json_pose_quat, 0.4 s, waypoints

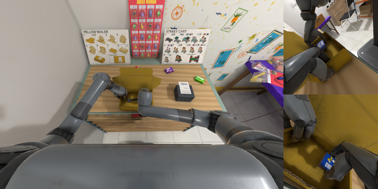R 468 -4 59, -1 -2 -100, 100 -1 0, 46, tips 17 15 124, 26 78 125, 6 77 125, -15 77 121. L 477 153 47, 1 0 -100, 11 99 0, 3, tips 17 -38 122, 25 -58 124, 6 -57 123, -13 -56 121. Base. Head 0 58. Camera 119 0 675, 53 0 -85, 0 -100 0
{"right": {"position": [0.468, -0.004, 0.059], "rotation": [0.004, 0.711, 0.703, -0.008], "gripper": 0.046, "thumb": [0.017, 0.015, 0.124], "index": [0.026, 0.078, 0.125], "middle": [0.006, 0.077, 0.125], "ring": [-0.015, 0.077, 0.121]}, "left": {"position": [0.477, 0.153, 0.047], "rotation": [0.003, 0.053, 0.999, 0.000], "gripper": 0.003, "thumb": [0.017, -0.038, 0.122], "index": [0.025, -0.058, 0.124], "middle": [0.006, -0.057, 0.123], "ring": [-0.013, -0.056, 0.121]}, "base": [0.000, 0.000, 0.000], "head": [0.001, 1.013]}

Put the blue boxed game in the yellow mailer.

{"right": {"position": [0.467, -0.005, 0.028], "rotation": [0.004, 0.706, 0.708, -0.007], "gripper": 0.031, "thumb": [0.017, 0.021, 0.123], "index": [0.026, 0.075, 0.124], "middle": [0.006, 0.075, 0.124], "ring": [-0.015, 0.076, 0.121]}, "left": {"gripper": 0.001, "thumb": [0.020, -0.066, 0.109], "index": [0.024, -0.040, 0.116], "middle": [0.006, -0.049, 0.119], "ring": [-0.014, -0.053, 0.120]}, "base": [0.000, 0.000, 0.001]}
